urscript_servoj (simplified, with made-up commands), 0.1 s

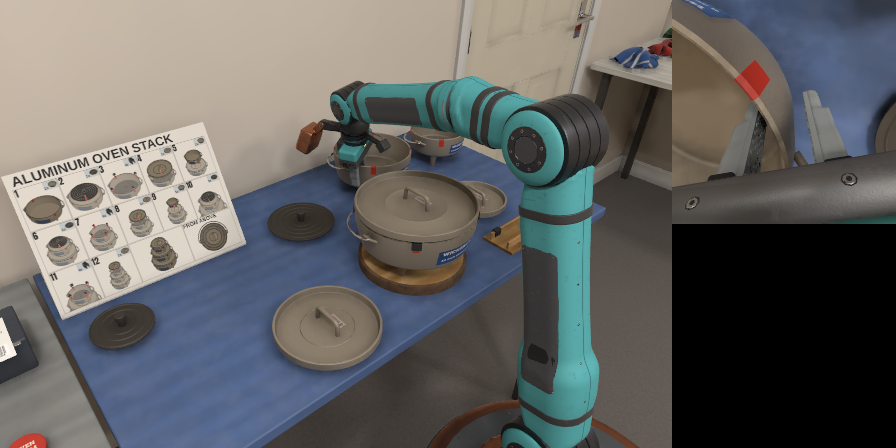R joints 31 10 98 -11 66 -29, 645 -404 77, 1 -21 -98, -3 98 -21, 32. Camera 154 708 762, 37 -74 -57, -90 -44 -1
servoj([0.5494, 0.1669, 1.7057, -0.1940, 1.1548, -0.5082])
rq_move(182)

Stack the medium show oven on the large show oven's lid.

servoj([0.5505, 0.1682, 1.7049, -0.1936, 1.1549, -0.5095])
rq_move(255)
